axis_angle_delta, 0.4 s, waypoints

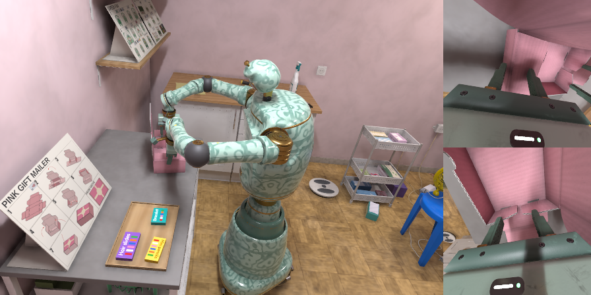R 526 -224 80, 0 0 -100, 100 10 0, 60. L 508 -10 81, 15 -28 -95, 10 -95 30, 44. Base. Camera 420 1192 877, -11 -85 -51, -99 7 10

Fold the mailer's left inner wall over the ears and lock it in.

right position: -0.2 0.1 -0.5; rotation: -0.03 0.02 1.00 2.0; gripper: 6.0
left position: 0.5 -0.1 -1.4; rotation: 0.76 -0.64 0.14 12.2; gripper: 4.1
base: 0.0 0.0 0.0
